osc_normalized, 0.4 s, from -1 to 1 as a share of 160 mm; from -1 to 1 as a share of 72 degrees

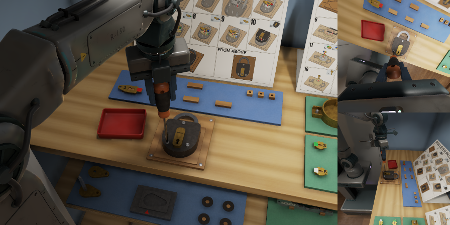R 385 -88 1063, 1 -1 -100, 43 -90 1, 31. Camera -93 -257 1584, 63 21 -75, 25 -97 -6

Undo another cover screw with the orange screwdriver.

[0.018, -0.012, 0.000, 0.000, 0.007, 0.696, 1.00]
